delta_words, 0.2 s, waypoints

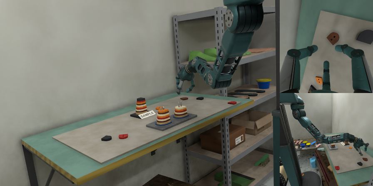R 222 328 1617, -24 87 44, 41 50 -76, 57, tips 0 -37 153, 32 18 153, -32 18 153. Base. Camera 409, -2 20 98, 99 11 0

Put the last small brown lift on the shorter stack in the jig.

R right 13 down 12 away 40 cw 10 open 1t500500500i500500500m500500500 B500500500
